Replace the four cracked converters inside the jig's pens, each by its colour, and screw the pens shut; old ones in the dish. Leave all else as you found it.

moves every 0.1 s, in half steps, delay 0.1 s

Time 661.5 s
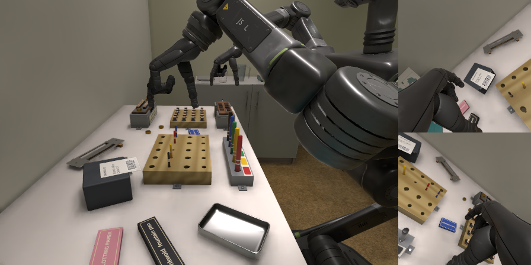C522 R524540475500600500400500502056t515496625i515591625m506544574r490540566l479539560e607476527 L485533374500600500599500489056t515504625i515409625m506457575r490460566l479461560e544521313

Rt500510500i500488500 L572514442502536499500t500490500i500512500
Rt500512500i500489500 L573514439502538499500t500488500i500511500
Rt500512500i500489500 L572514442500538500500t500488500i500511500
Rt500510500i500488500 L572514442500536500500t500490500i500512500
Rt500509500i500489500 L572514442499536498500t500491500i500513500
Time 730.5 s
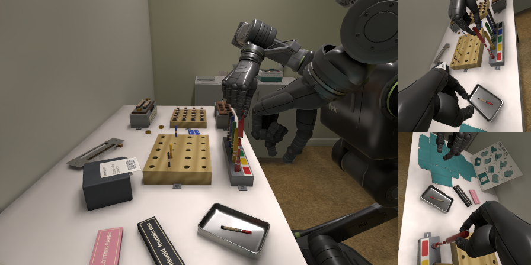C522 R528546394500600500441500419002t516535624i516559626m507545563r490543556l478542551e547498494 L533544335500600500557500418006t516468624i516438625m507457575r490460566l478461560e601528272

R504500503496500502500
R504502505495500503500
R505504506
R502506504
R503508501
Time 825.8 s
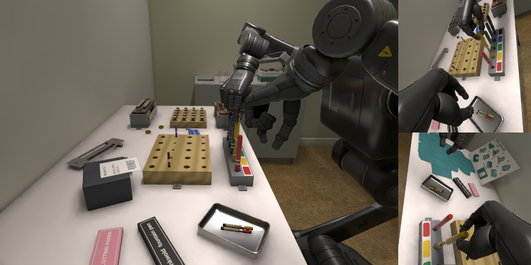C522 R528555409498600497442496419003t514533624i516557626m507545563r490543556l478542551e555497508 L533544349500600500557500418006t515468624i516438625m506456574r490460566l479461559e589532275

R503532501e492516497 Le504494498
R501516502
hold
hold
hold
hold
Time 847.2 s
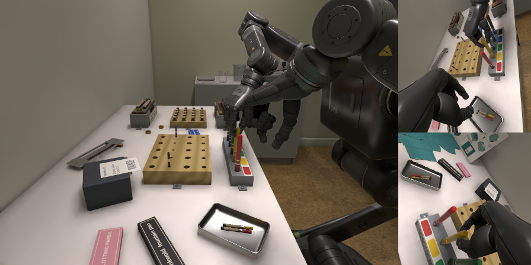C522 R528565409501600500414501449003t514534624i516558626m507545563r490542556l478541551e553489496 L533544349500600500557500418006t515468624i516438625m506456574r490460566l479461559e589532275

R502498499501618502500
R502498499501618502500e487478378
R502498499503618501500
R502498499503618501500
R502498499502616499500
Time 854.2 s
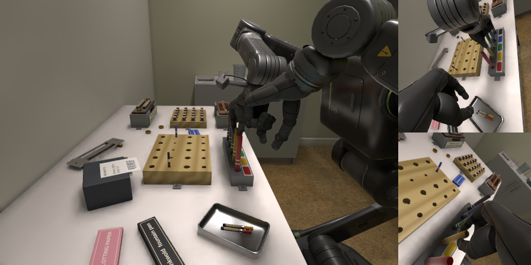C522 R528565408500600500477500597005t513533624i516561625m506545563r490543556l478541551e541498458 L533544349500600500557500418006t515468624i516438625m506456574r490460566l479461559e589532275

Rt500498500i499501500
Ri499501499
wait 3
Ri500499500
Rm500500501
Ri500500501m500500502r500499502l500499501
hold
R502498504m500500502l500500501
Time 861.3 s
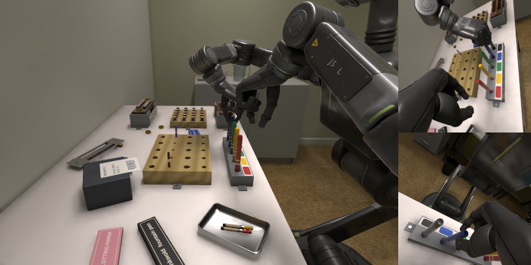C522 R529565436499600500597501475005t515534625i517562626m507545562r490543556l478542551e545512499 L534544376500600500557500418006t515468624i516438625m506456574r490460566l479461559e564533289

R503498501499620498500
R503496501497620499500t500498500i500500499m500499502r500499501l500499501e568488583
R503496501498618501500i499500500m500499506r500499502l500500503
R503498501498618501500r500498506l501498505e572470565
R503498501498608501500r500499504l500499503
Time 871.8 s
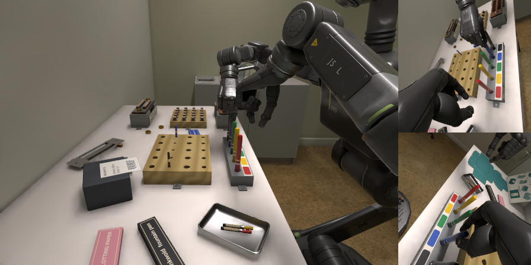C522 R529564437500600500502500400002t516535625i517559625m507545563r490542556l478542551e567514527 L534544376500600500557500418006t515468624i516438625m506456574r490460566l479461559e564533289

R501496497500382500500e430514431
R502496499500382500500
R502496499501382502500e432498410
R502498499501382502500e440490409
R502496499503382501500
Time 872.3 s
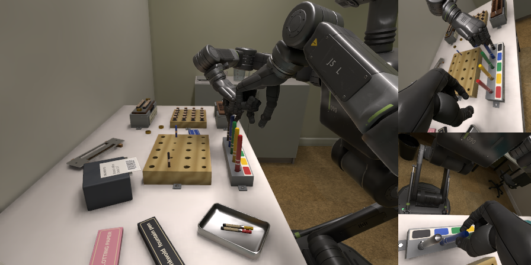C522 R529564436500600499587500450002t516535625i517559625m507545563r490542556l478542551e551520510 L534544376500600500557500418006t515468624i516438625m506456574r490460566l479461559e564533289

R502496499503390501500t500507498i500493498e461472417
R502498499503430501500t500502499i500498499
R500496500503482501500t500499500i500501500e495478480
R501498502503540501500
R501498502503582501500t499498500i500502500e526496552
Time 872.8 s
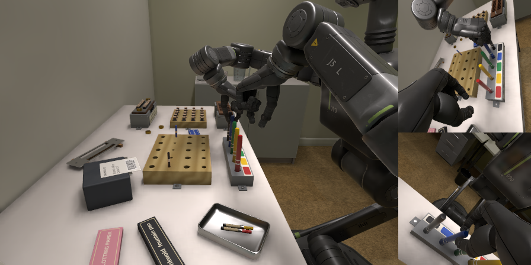C522 R529564436500600499600500505004t516534625i516561626m507545563r490542556l478542551e543515496 L534544376500600500557500418006t515468624i516438625m506456574r490460566l479461559e564533289

R504500503500604500500t500498500i500502500
R501496502500606500500t500497500i500503500e548494579
R501496502500608500500t500497500i500502500m500500502r500499502l500499501
R503498501500608500500i499500500m500499506
R503498501498608501500t499499500i499500500r500498506l501498505e568486574
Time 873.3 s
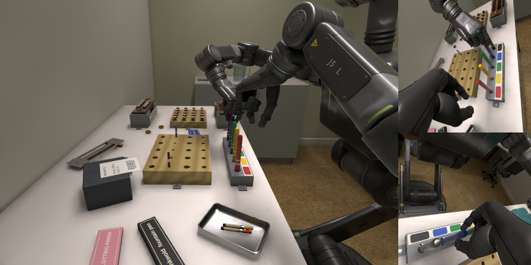C522 R529564436500600501566501425009t516530625i516564625m507545564r490542557l478541552e553514512 L534544376500600500557500418006t515468624i516438625m506456574r490460566l479461559e564533289

R504498503498608501500r500499504l500499504
R503496501498604501500m500500502l500499503
R503500501500600500500m500500502r500500502l500500502e555456534 Le500498500
R502498499500592500500r500500502
R502496499498582501500m499500502r500500502l501500502
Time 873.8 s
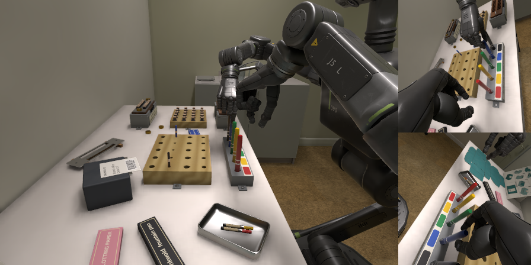C522 R529564437500600501480501402009t515530625i515564626m507544570r490540562l478540557e568508527 L534544376500600500557500418006t515468624i516438625m506456574r490460566l479461559e564533289

R504496498498572501500m499500502r500500502e520454495
R502498499498546501500m500500502r500500502l500500502
Rm500500502r500500502
Rm500500502l500500501
Rm500500502
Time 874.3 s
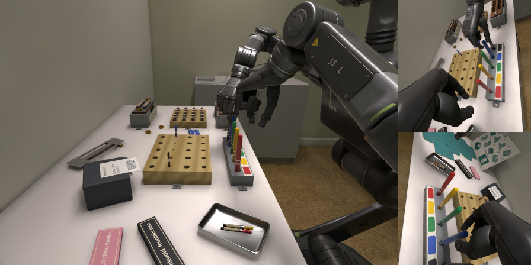C522 R529564436500600499442499419009t515530625i515564626m506544573r490540565l478539559e573499527 L534544376500600500557500418006t515468624i516438625m506456574r490460566l479461559e564533289

hold
R503498501502516499500
R503498501502544499500e492498493
R502498499500566500500e484500490
R502498499500580500500
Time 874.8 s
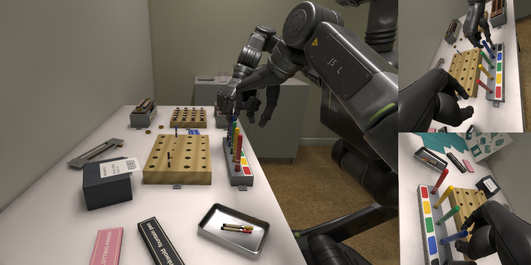C522 R529564437500600500427500431009t515530625i515564626m506543574r490540566l478539559e573498526 L534544376500600500557500418006t515468624i516438625m506456574r490460566l479461559e564533289

R502496499500590500500
R502496499500600500500
R501498497500604500500e439456407
R502498499500608500500
R502498499500610500500e446460388
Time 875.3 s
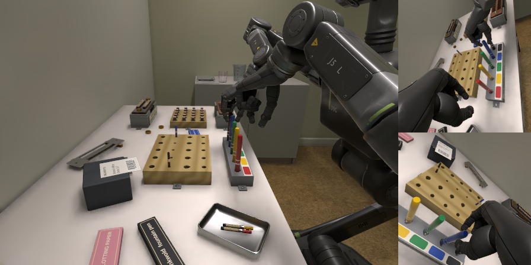C522 R529564436500600499400500497009t515530625i515564626m506543574r490540566l478539559e562492513 L534544376500600500557500418006t515468624i516438625m506456574r490460566l479461559e564533289

R503500501502610499500
R503500501502608499500
R503498501502608499500e467494414
R503498501501608497500e486476418
R503498501500586500500t500506500i500495500e501466431
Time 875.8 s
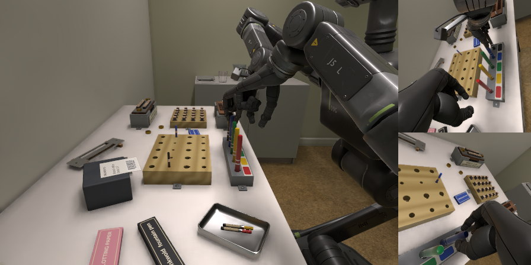C522 R529564436500600500448500586009t515530625i515564626m506543574r490540566l478539559e551487488 L534544376500600500557500418006t515468624i516438625m506456574r490460566l479461559e564533289

R503498501500546500500
R504498503500510500500t500506500i501494500
Rt500506500i500499500
R501498502500474500500t500504498i501495498
R501498502500432500500t500509497i501491497m500500497r500500498l501500498e515492533
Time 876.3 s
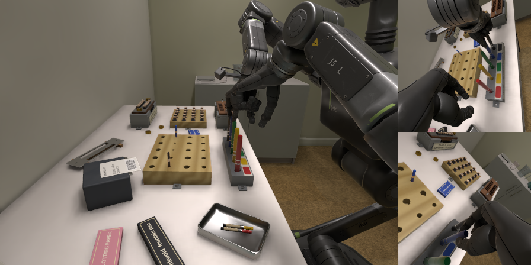C522 R529564436500600500474500597003t515535625i516561626m506544574r490540566l478539559e551482480 L534544376500600500557500418006t515468624i516438625m506456574r490460566l479461559e564533289

R503498501500398500500t501509496i502489496r500500497
R504498503498386501500i501490497m500500497l501500497e531500580
R504498503498382501500m500500497r500500497
R504498503500382500500m500500497r500500497l500500498e543524612
R503498501500384500500m500500497l500500498
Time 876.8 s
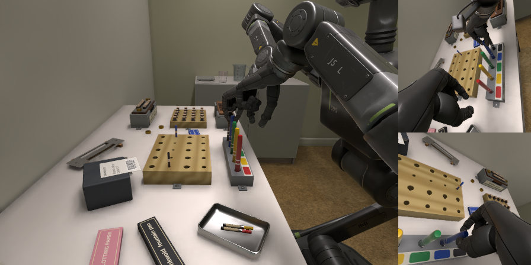C522 R529564436500600500408500539002t515535624i516559625m507544570r490540562l479539556e557482495 L534544376500600500557500418006t515468624i516438625m506456574r490460566l479461559e564533289

R501498502500386500500i501491497m500500497r500500497l500500498e558548614
R501498502498392501500e562540595
R501496502498406501500m500500497r500501497l500501498
R503498501498416501500e540524548
R501498502499424498500m500500497l500501498
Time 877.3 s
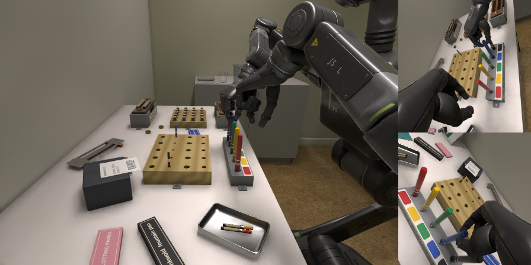C522 R529564436500600501414500449002t515535624i516559625m507544566r490541558l479540553e570491520 L534544376500600500557500418006t515468624i516438625m506456574r490460566l479461559e564533289

R500498500499426498500r499501498
R500498500498428501500e497560526
R500496500498424501500m500501499l500501499e482584522
R501498502500420500500e470596512 Le500498500
R500496500500412500500r500502499e457590493
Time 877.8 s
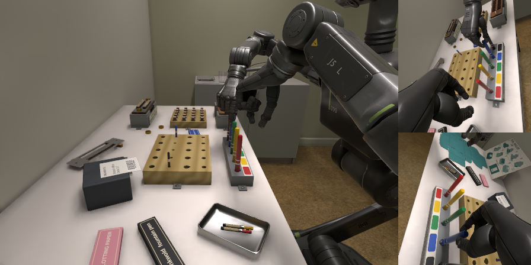C522 R529564436500600500463500407002t515535624i516559625m507545563r490542556l478541551e572503527 L534544376500600500557500418006t515468624i516438625m506456574r490460566l479461559e564533289

R501498502500404500500
R502498499500394500500
R502496499498384501500
R502496499498382501500e430514427
R502498499501382502500
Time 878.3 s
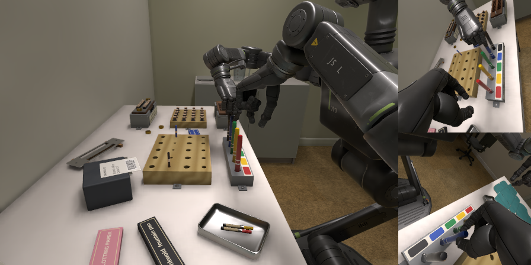C522 R529564436500600500541500409002t515535624i516559625m507545563r490543556l478542551e559519520 L534544376500600500557500418006t515468624i516438625m506456574r490460566l479461559e564533289

R502498499501380502500e435492407
R502498499501382502500e444488409
R500496500501384502500e458474414
R500496500503408501500t500505499i501496499e473468433
R501496502504454503500t499500500i500499500
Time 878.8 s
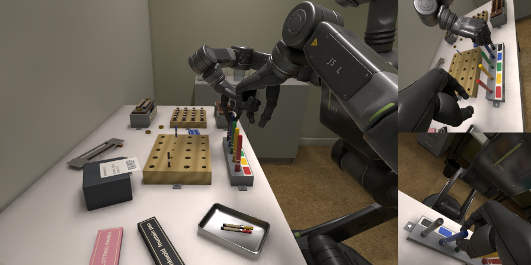C522 R529564436501600498600499499002t516535624i516559625m507545563r490543556l478542551e545518499 L534544376500600500557500418006t515468624i516438625m506456574r490460566l479461559e564533289

R501498502504514503500t500499500i500501500
R501498502501570502500t500498500i500502500e520498544
R502498504500604500500t500498500i500502500
R502498504500616500500t500498500i500502500e548498584
R504498503500618500500
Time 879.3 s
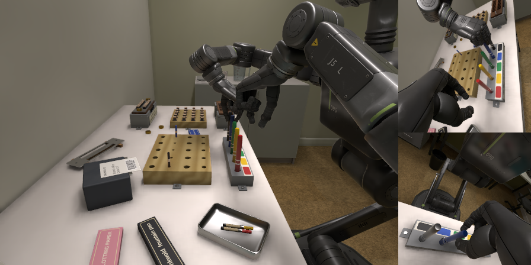C522 R529564436500600500592500460007t515532625i516562626m507545563r490543556l478542551e547515503 L534544376500600500557500418006t515468624i516438625m506456574r490460566l479461559e564533289

R503498501500620500500t500499500m500500503r500499502l500500502e566488584
R503498501500620500500m500498507r500498506l500499504
R501498502499618503500t500499500i500501500m500499504r500498504l501497504e574474569
R503498501499610503500m500498505r500498507l501498505
R502496499498596501500m500499504l500500503e554454530
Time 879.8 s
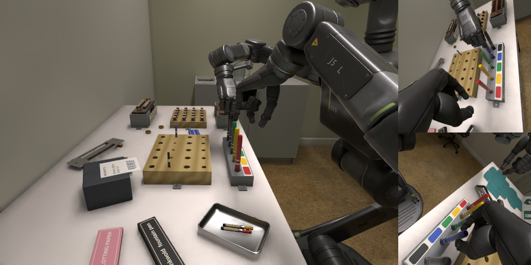C522 R529564436500600501521501402008t515531625i516563626m507543568r490541560l478540554e563512523 L534544376500600500557500418006t515468624i516438625m506456574r490460566l479461559e564533289

R502498499498586501500r500499505l500500503
R502498499498580501500r500500502
R504498500498576501500m499501502r500500501e522452494
R504498500500574500500l501500501e507462488
R502498499502578499500e488490488
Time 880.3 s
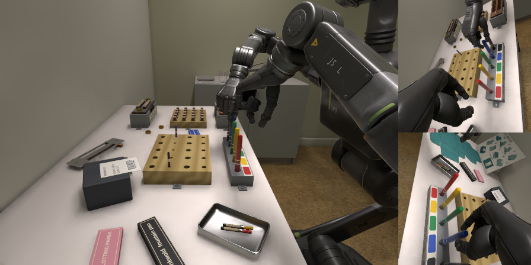C522 R529564436500600500443500418008t515530624i516564626m506543573r490540566l478539559e573500527 L534544376500600500557500418006t515468624i516438625m506456574r490460566l479461559e564533289

R500498500500584500500i499500500m500501501e471506480
R498496501498590501500
R500496500498598501500m500500501
R501498497500606500500e438452410
R501498497502614499500
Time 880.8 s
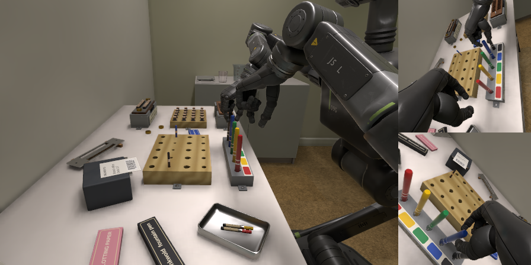C522 R529564437500600499402500483009t515530624i515564626m506544574r490540566l479539559e566497520 L534544376500600500557500418006t515468624i516438625m506456574r490460566l479461559e564533289

R502498499502616499500e438458381
R503498501502618499500
R503498501502620499500e456480391
R503500501502618499500e471478399
R503500501502618499500t500501500i501498500e491460400
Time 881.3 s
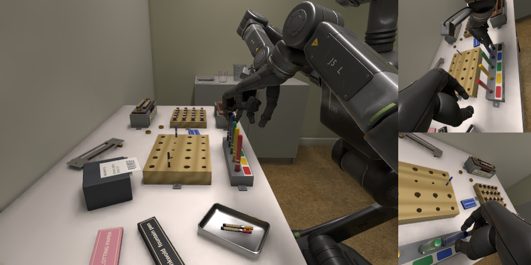C522 R529564436500600499434500575008t515530624i515564626m506543575r490540566l479539559e552488493 L534544376500600500557500418006t515468624i516438625m506456574r490460566l479461559e564533289

R503498501500584500500t500505500i501494500e505462431
Ri501494500
Rt499505500i500494500
R502498504500494500500t500501500i500497499
R503498501500464500500t501505498i501493498m500500499
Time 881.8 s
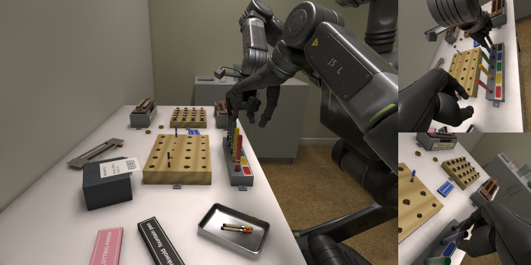C522 R529564436500600500476500597003t515533625i516560626m506543575r490540566l479539559e552482479 L534544376500600500557500418006t515468624i516438625m506456574r490460566l479461559e564533289

R503498501500426500500t501510496i502490496m500500497r500500497l500500497
R503498501500402500500e522494561
R504498503500396500500m500500497r500500497
R503498501500394500500t500509498m500500497r500500497l501501498e532508589
R501498502500394500500m500500497l501501498
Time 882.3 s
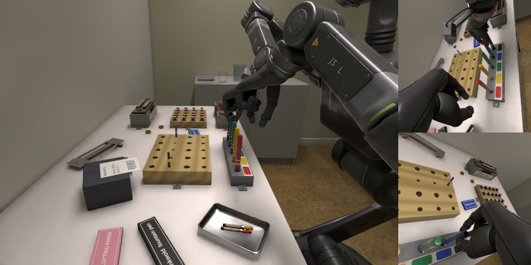C522 R529564436500600500418500558002t516534624i516558626m506544571r490540563l479540556e555481490 L534544376500600500557500418006t515468624i516438625m506456574r490460566l479461559e564533289

R501496502500394500500m500500497r500500497l501501498e546530609
R504498503498396501500m500500497r500500497l500500498
R503498501498400501500e555544598
R503498501500404500500m500500497r500501497l500500498
R501496502500412500500
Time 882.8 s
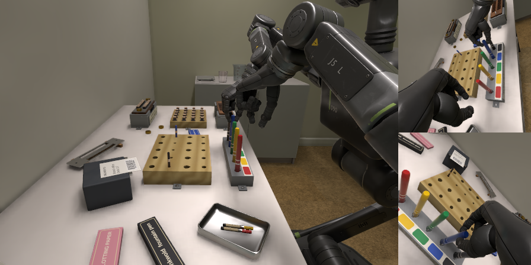C522 R529564436500600500405500470002t515534624i516558625m506544567r490540559l479540553e567489516 L534544376500600500557500418006t515468624i516438625m506456574r490460566l479461559e564533289

R500498500498418501500t502510497m500500497l500501498
R500498500498424501500e520524528
R500498500498442501500m500501498r500501499l500501499
R500496500498470501500
R503498501500490500500
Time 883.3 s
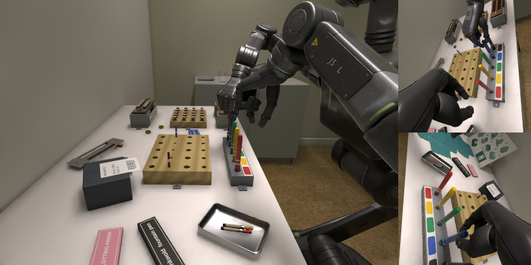C522 R529564436500600500438500421002t516534624i516558625m506544564r490541557l478541551e574497526 L534544376500600500557500418006t515468624i516438625m506456574r490460566l479461559e564533289

Rt501509497r499502499
hold
Rt501511497i501490497
R500496500i501489497
R502494499t501512497
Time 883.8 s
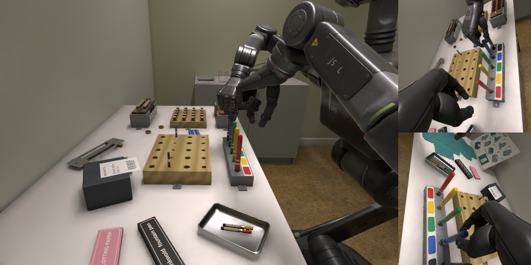C522 R529564436500600500442500419002t516534624i516558626m506545563r490543556l478542551e574497526 L534544376500600500557500418006t515468624i516438625m506456574r490460566l479461559e564533289

R503492501
R503492501i502488496
hold
hold
R502496499
hold
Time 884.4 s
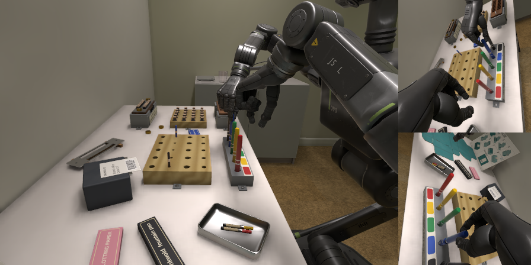C522 R529562436500600500442500419002t516535625i516559626m506545563r490543556l478542551e574497526 L534544376500600500557500418006t515468624i516438625m506456574r490460566l479461559e564533289

hold
R503498501
hold
R503490501
R503478501
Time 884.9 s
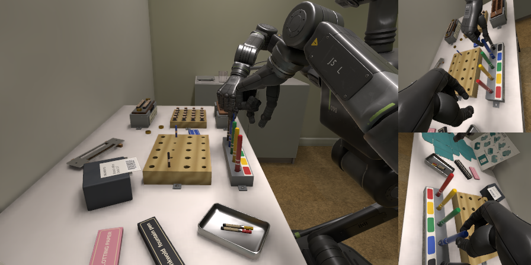C522 R529562436500600500442500419002t516535625i516559626m506545563r490543556l478542551e574497526 L534544376500600500557500418006t515468624i516438625m506456574r490460566l479461559e564533289

R502458499
R502442499 L502498504
R503432501e514478496 L500500513
R502428504e517476499 L500500529501498502500
R500434515 L498502556501494502500
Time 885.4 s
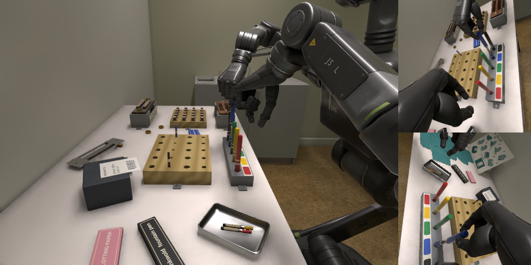C522 R529550436500600500442499419002t516535625i516559626m506545563r490543556l478542551e577494527 L533544378500600500557500418006t515468624i516438625m506456574r490460566l479461559e563533290

R502448532 L496506581504490503500
R502468561 L495508597504490503500
R501480583 L494506606504488505500
R504492598e559546545 L495506608504488505500
R505498601 L497506607504488505500
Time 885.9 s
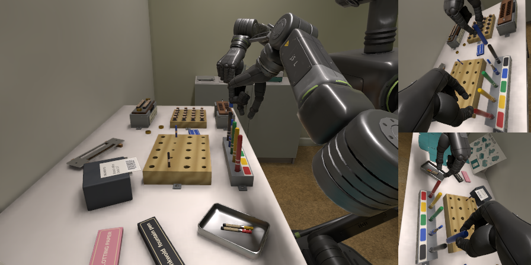C522 R529540450500600499442499419002t516535625i516559626m506545563r490543556l478542551e585497533 L532546400498600503564504423006t515468624i516438625m506456574r490460566l479461559e548532306

R503498602 L495508604504488503500
R503498600 L495508602504490505500
R503498596502500499500 L495510597504490505500
R504498584 L496512590504490505500
R504496565 L498524572504492503500
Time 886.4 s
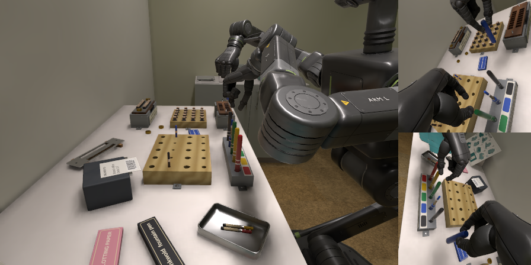C522 R529540476500600499442499419002t516535625i516559626m506545563r490543556l478542551e600511542 L530549427494600505571508430006t515468624i516438625m506456574r490460566l479461559e537530332

R503496540 L500536547504494503500
R501496517 L499548522
L501550506
L501540497e502520495
Re504494500 L503526496
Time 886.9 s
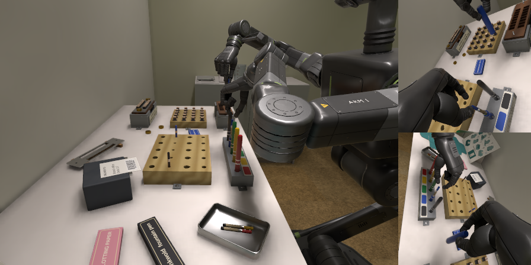C522 R530540484500600500442500419002t516535625i516559626m506545563r490543556l478542551e604515544 L529559437493600506573510432006t515468624i516438625m506456574r490460566l479461559e535535342

L501512497
hold
hold
hold
hold
hold
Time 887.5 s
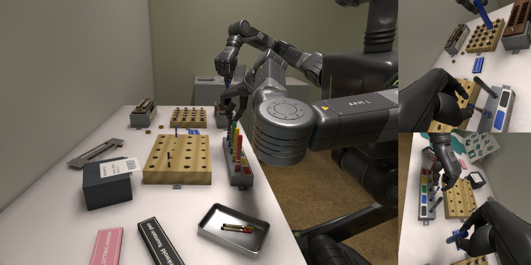C522 R529540484500600500442500419002t516535625i516559626m506545563r490543556l478542551e604514544 L529563437493600507573510432006t515468624i516438625m506456574r490460566l479461559e535537341

hold
R502498495 L504496494
hold
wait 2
L502506499
L502516499
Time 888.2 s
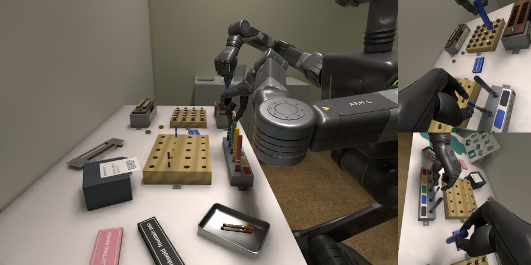C522 R529540484500600500442500419002t516535625i516559626m506545563r490543556l478542551e604514544 L529562436493600507573510432006t515468624i516438625m506456574r490460566l479461559e535537340

L501528497
R503496496 L501534497
L503532496
L501522497
L501510497
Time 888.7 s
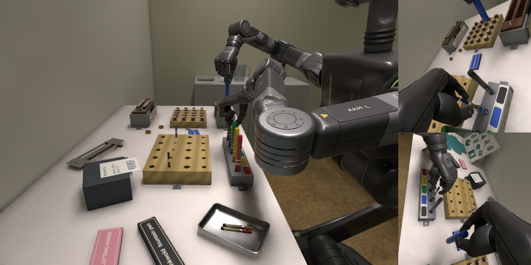C522 R530540484500600500442500419002t516535625i516559626m506545563r490543556l478542551e604514544 L529569436493600507573510432006t515468624i516438625m506456574r490460566l479461559e536541339

hold
Rt500511496
Lt500497500i500503500
Lt500495500i500505500
Lt500495500
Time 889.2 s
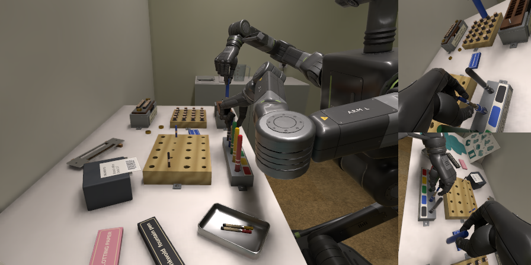C522 R530540484500600500442500419002t515535624i516559626m506545563r490543556l478542551e604514544 L529571436493600507573510432006t515468624i516438625m506456574r490460566l479461559e536542339

Lt500495500i501505500
Lt500496500i501505500
Lt500499500i500502500
Lt501494497i501507497m500501499r500500499
Lt501487495i502512495m500500497r500500497l500500498
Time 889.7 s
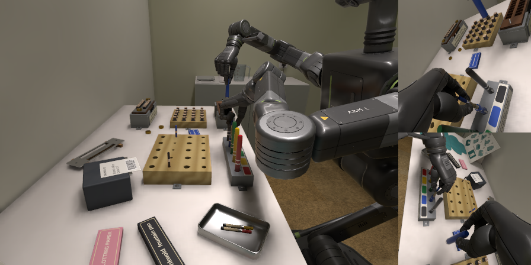C522 R530540484500600500442500419002t515535624i516559626m506545563r490543556l478542551e604514544 L529571436493600507573510432000t515463625i516444626m506456574r490460566l479461559e536542339

Lt502483493i503516493
L502494499t502484494i503515494m500500497r500500497l501500497
L502488499m500500497r500500497
L502480499500500500500m500500497l501499497
L502476499m500500497r500500497
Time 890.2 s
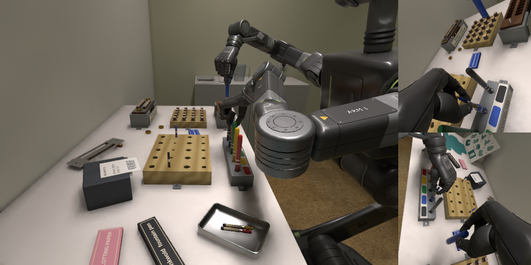C522 R529540484500600500442500419002t515535624i516559626m506545563r490543556l478542551e604514544 L529571436493600506573509432000t515462624i518445625m507456569r490460562l479461556e536542339

L504478498
Lm500500497r500499497l500500498
L504484498
hold
Lm500499497r499499498l500499498
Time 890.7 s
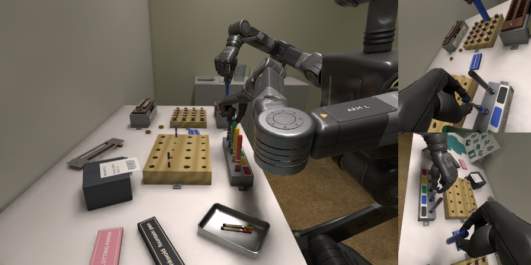C522 R530540484500600500442500419002t515535624i516559626m506545563r490543556l478542551e604514544 L529568436493600506573509432000t515462624i518445625m507456565r491459558l479460553e536541340

Lt503482493i502518492
L501490497t503481493
Li500519492r500498499l500499499
L501490497t502485494i498510495
hold
